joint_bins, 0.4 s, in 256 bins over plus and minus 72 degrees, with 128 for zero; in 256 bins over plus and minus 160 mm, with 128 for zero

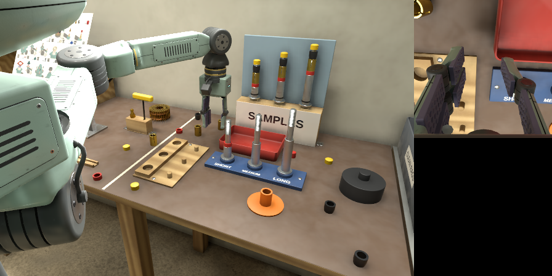R joints -40 103 90 74 77 94 142, 830 23 852, -1 0 -100, 7 -100 0, 42. Torso joints 572. Base. Camera 66 -329 1236, 79 39 -47, 44 -90 -1

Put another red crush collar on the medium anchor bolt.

123 126 130 109 131 128 145 90 128 128 128 128
